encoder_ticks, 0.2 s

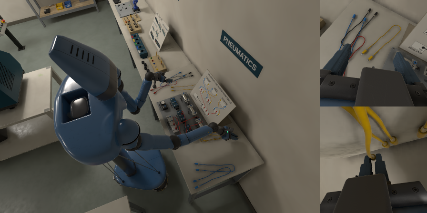R joints -2 36 54 -38 -46 -132, 798 -288 843, 71 -42 -57, 50 87 -1, 11. L joints 20 5 140 0 -95 0, 505 371 1017, 72 26 -64, 34 -94 0, 94. Torso joints 616. Base. Camera 174 -661 2134, 12 56 -82, 93 -35 -10
2024,2454,2665,1613,1526,545,11,2278,2104,3642,2048,968,2047,94,616,0,0,2048

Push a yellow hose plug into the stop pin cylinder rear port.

2004,2410,2804,1612,1436,497,0,2277,2104,3642,2048,969,2047,94,616,0,0,2048
